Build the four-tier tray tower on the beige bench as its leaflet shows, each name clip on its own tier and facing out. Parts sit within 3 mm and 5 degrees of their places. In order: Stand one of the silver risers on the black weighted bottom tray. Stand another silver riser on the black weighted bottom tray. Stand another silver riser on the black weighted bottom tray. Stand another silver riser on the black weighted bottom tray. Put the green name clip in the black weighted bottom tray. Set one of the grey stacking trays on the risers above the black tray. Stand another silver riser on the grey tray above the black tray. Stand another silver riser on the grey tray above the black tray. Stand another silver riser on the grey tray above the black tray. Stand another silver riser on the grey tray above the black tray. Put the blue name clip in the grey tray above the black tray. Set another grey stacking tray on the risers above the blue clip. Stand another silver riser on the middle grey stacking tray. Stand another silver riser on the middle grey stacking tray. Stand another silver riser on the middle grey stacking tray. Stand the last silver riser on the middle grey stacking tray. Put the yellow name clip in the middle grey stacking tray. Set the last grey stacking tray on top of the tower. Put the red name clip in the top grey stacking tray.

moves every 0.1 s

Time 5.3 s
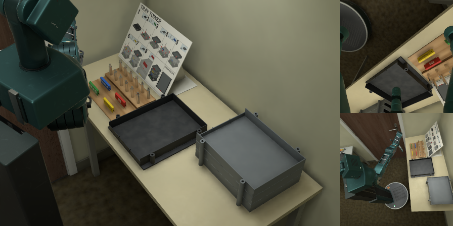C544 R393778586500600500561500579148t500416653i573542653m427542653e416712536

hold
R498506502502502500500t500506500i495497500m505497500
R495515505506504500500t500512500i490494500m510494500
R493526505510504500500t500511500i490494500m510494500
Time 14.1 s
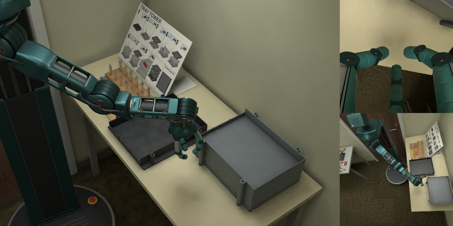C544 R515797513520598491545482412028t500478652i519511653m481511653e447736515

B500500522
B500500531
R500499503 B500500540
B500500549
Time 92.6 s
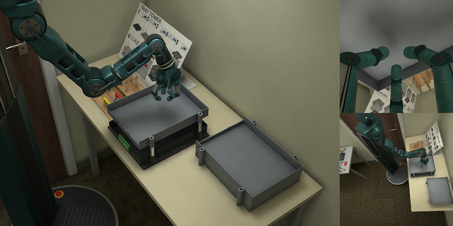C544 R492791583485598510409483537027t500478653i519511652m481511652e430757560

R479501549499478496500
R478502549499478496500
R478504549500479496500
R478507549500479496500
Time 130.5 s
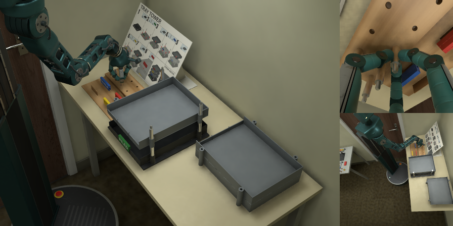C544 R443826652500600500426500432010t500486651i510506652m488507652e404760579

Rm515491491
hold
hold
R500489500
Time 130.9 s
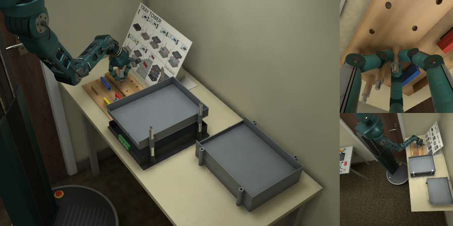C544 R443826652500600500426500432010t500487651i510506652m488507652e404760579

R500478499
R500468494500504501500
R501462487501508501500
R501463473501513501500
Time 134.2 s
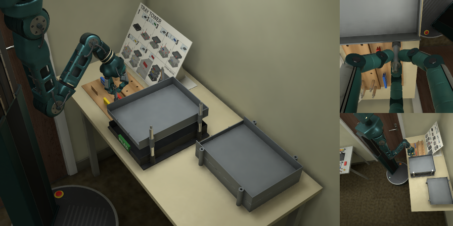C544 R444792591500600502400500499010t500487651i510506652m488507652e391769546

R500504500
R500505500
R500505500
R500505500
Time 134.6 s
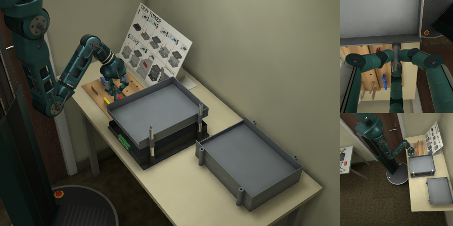C544 R444794591500600502400500499010t500487651i510506652m488507652e390769545

R500504500
hold
R500501500
hold
hold
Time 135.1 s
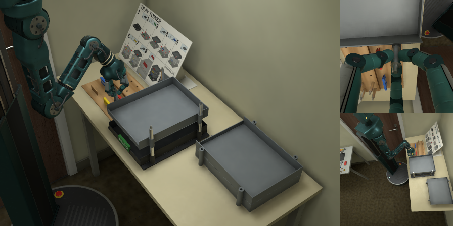C544 R444795591500600502400500499010t500487651i510506652m488507652e390769545

Rt500506498i492495496m508495496
Rt500501500i499500500m501500500
Rt500499500i501500500m499500500
Rt500498500i501501500m499501500
Rt500498499i502501499m498501499
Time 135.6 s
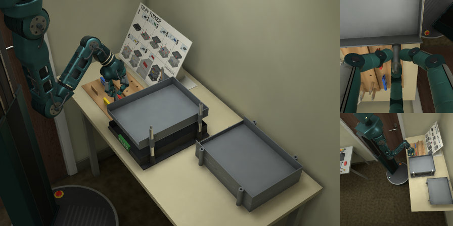C544 R444795591500600502400500499014t500485652i512507652m486508652e390769545

Rt500497499i502501499
Rt500497500i503502500m497502500
Ri504503501
Rt500498501
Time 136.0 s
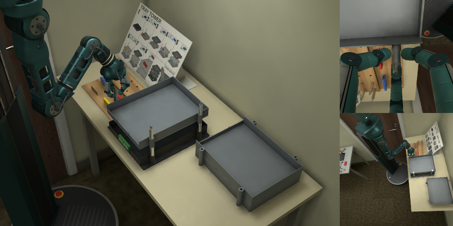C544 R444795591500600502400500499021t500482651i516509652m483510652e390769544

Rt500498501
Ri502501500
hold
Rt500499500m499501500
R500495500t500497500i503502500m497502500
R500485499
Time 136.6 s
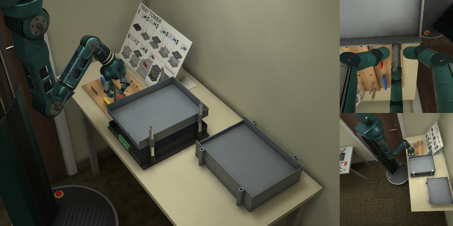C544 R444793591500600502400500499027t500478652i519511652m481511652e390769545

R498475504500501499500i502501500
R494467512500502498500
R490475524500503498500
R487494538500505499500
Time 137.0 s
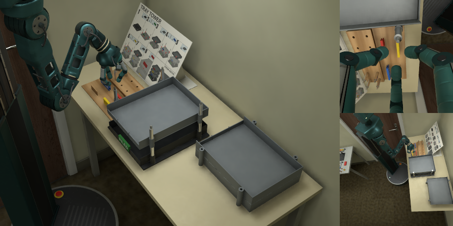C544 R441783598503600502400503503030t500477652i520512652m480512652e395768553

R486512545500506501500
R488523545499508502500
R489529543498509503500
R490531542497509503500
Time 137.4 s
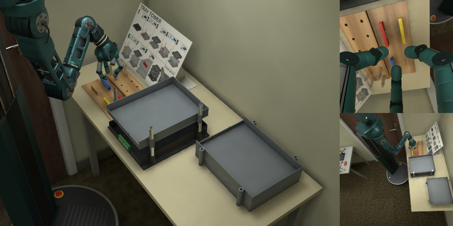C544 R435793618500600499401500515030t500477652i520512652m480512652e397766564

R490532541497509502500
R489533541498510502500
R489533540498510502500
R489533540499510502500
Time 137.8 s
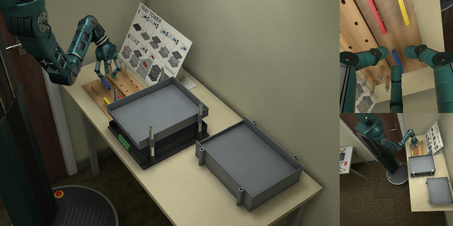C544 R430808636497600494405499530030t500477652i520512652m480512652e399761579

R489532539500509502500
R489531537500509501500
R490526531501507501500
R492519522502505501500
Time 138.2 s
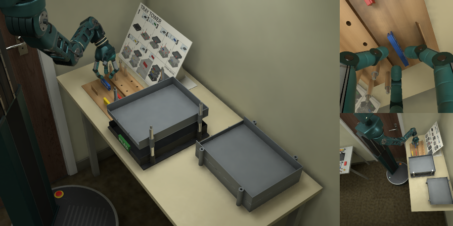C544 R426820651494600495409497541030t500477652i520512652m480512652e400751596

R495511513502503500500
R498504505501502500500
hold
hold
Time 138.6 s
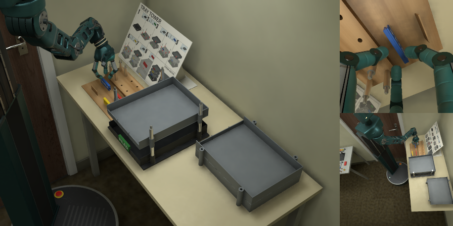C544 R425822653494600496410496543030t500477652i520512652m480512652e400748600

hold
R501506499
R501512499
R500516500
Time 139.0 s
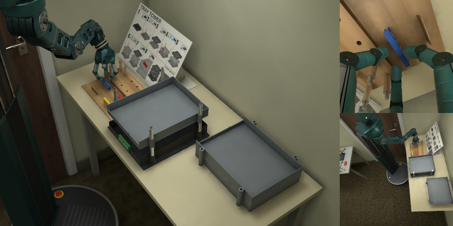C544 R425825653494600496410496543030t500477652i520512652m480512652e401747601

R500518500
R500516500
R501512500500500500500
hold
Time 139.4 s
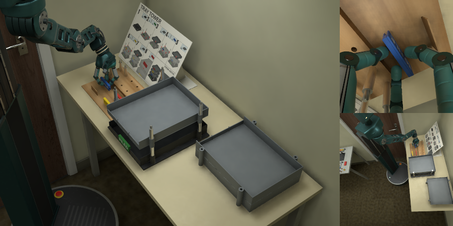C544 R425832653494600496410496543030t500477652i520512652m480512652e402742605

R500501500
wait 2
Rt500502500i498499500m501499500
Rt500505500i496498500m503498500
Ri496498500
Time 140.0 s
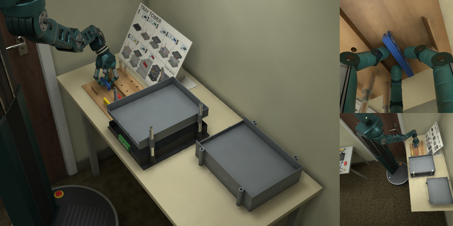C544 R425832653494600496410496543026t500479652i519511652m481511652e402742606

Rt500505500i496498500m503498500
Rt500505500i496498500m503498500
Rt500505500i496498500m503498500
Rt500505500i495497500m503498500
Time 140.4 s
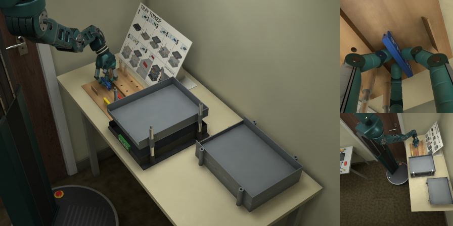C544 R425832653494600496410496543017t500485653i515509653m485509652e402742606

Rt500499500i500500499m503498501
Ri500500499m504498500
R500501500m504498500
Rm505497500
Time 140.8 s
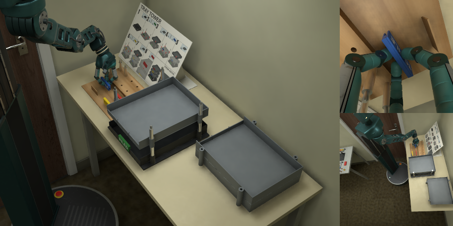C544 R425832653494600496410496543015t500484653i515509653m488507653e402742606

Rm505497500
Rt500503499i496497498m504498498
Rt500509496i488493494m510494493
Rt500514493i482489489m516491488
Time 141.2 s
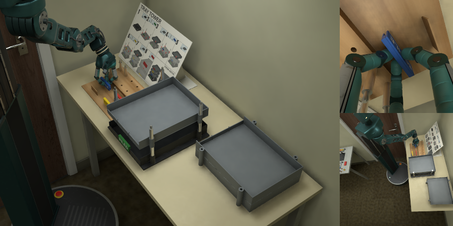C544 R425832653494600496410496543011t500487652i515509652m491505652e402742606

Rt500513493i481489488m517490487
hold
Rm515491490
hold
Rt500508496
hold
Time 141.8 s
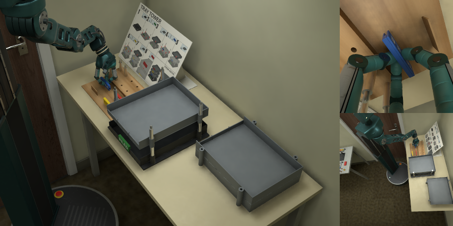C544 R425832653494600496410496543006t500492649i515509652m493504650e402742606

R500498499
R500489500
R501479499
R504471493499498501500
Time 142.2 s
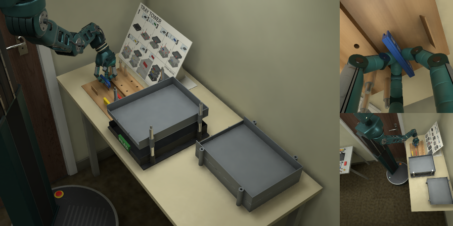C544 R425827653494600496410496543006t500492650i515509652m493504650e401746602

R508465486498496501500
R516465477498495501500
R524468469498496501500
R528471464498497500500
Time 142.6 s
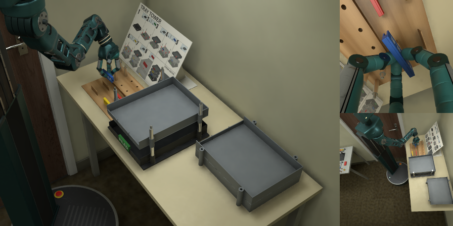C544 R432812644493600494407496538006t500492650i515509652m493504650e402754590

R530473462498498500500
R531475461498498500500
R530477461
R530478460499499499500
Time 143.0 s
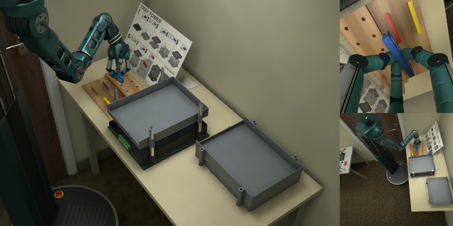C544 R445801627493599492406496535006t500492650i515509652m493504650e406760580

R529479458
R527481456
R524483455500500499500
R520486452501501498500
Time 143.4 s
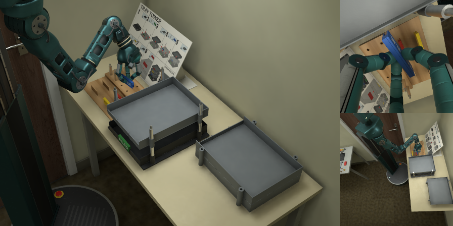C544 R457792608494599492406497535006t500492650i515509652m493504650e409763570

R516490450501502498500
R509495448501502499500
R502500447501502499500
R496506446501501499500
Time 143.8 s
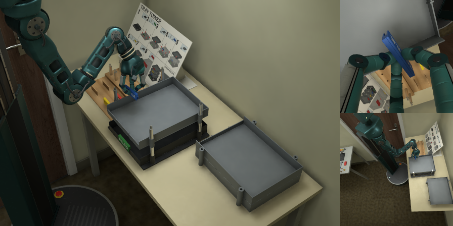C544 R462790585496600495407498537006t500492650i515509652m493504650e405766558

R490511448
R487516452500500501500
R487519457
R489518467
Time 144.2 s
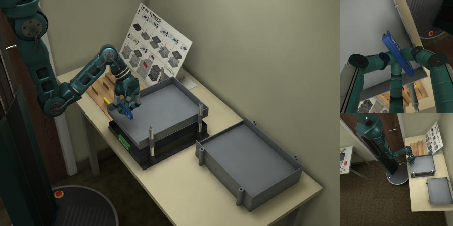C544 R457796563494600496407496537005t500492650i515509652m493504650e392769546

R492514478500501500500
R495508489
R499503496499500500500
hold
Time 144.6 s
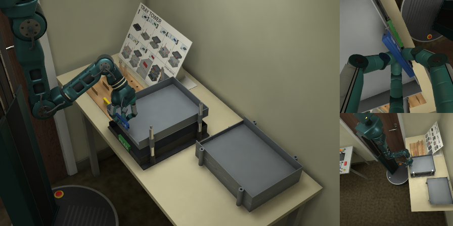C544 R455800557494600496408496538005t500492650i515509652m493504650e386768543

hold
hold
R499502500500502500500
R499504500500504500500
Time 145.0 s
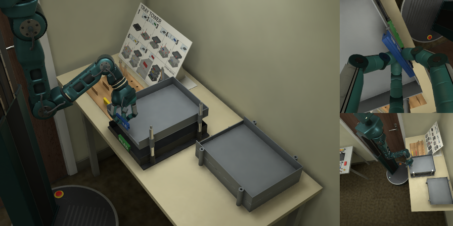C544 R455801557494600496408496539005t500492650i515509652m493504650e386768543

R499505500500505501500
R499505500500505501500
R500504500
R500503500500501500500
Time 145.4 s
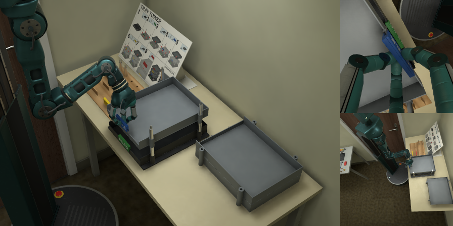C544 R454803557493600496411496545005t500492650i515509652m493504650e386768543

R500503500
R500503500
R500502500
R501501501
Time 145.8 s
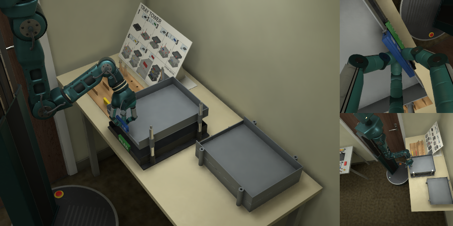C544 R454804557493600496411496545005t500492650i515509652m493504650e385768543

R501501501
R501501501
hold
R501501500
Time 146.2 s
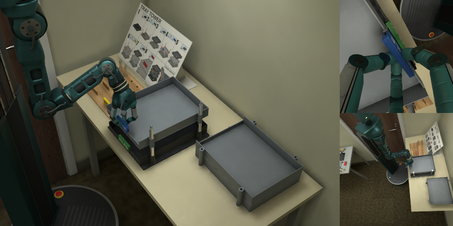C544 R455804558493600496411496545005t500492650i515509652m493504650e386768543

R501502500
R500502500
R500503500
R500504500
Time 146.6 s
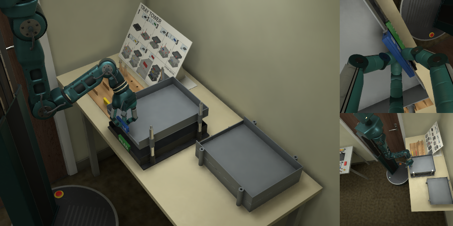C544 R455805557493600496411496545005t500492650i515509652m493504650e386768543

R500504500
R500504500
R500504500
R500504500
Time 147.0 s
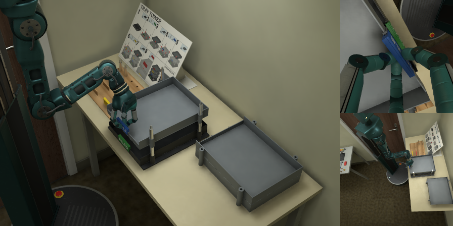C544 R455807557493600496411496545005t500492650i515509652m493504650e385768543

R500503500
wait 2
Rm514492490
Rt500504497i484491491m510494493
Rt500495500i494496496m499501498
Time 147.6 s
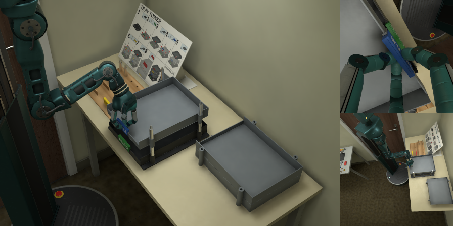C544 R455808557493600496411496545006t500492650i515509652m493504650e385768543

Rt500488503i502501500m490506502
Rt500487503i504502500m488507502
Rt500489503i504502501m488507503
Rt500496501m494503501
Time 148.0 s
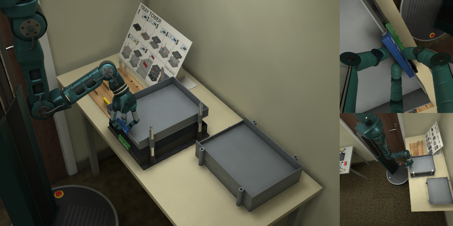C544 R455808557493600496411496545025t500478652i518511652m482510652e385768543

Rm498501500
Rt500501500
Rm501500500
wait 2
R500492500t500499500m499501500
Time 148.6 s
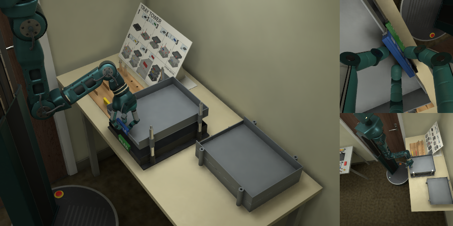C544 R455808557493600496411495545028t500478653i519511653m481511652e385768543

R500484499500501500500
R503477499501506499500
R506473499502511498500
R511476498502516497500
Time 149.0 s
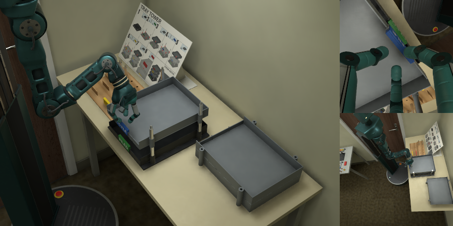C544 R457797557496600499417497555029t500477653i519511653m480512652e389769544

R515482497502520497500
R515489497502517497500
R511493498501512498500
R505497499501506499500
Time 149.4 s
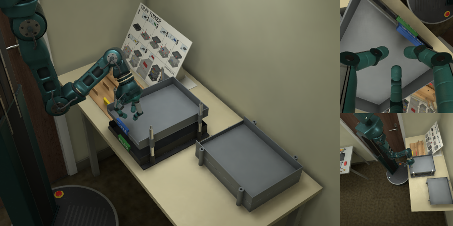C544 R462793556500600502431498572029t500477653i519511653m480512652e397768547

R501499500
hold
hold
B501500500
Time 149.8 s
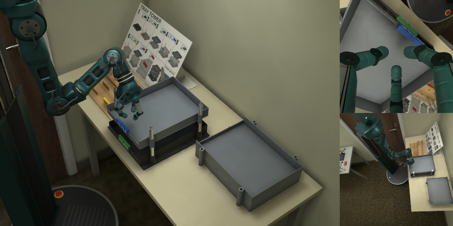C544 R462793556500600503431498573029t500477653i519511653m480512652e397768548

B509500500
B522500500
B537500500
B548500500
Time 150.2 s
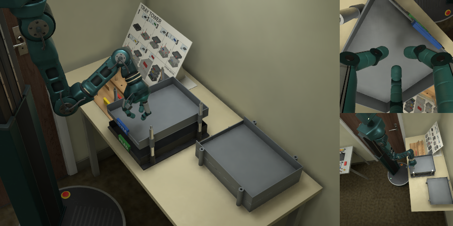C544 R473792555501600503431498573029t500477653i519511653m480512652e406768547

B554500500
B555500500
B552500500
B543500500
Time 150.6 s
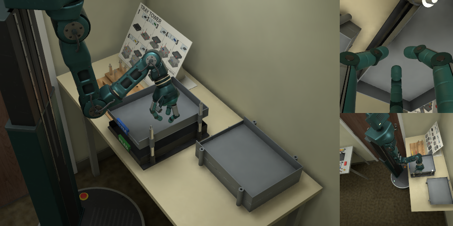C544 R498793552500600503431498573029t500477653i519511653m480512652e430768544

B530500500
B515500500
hold
hold
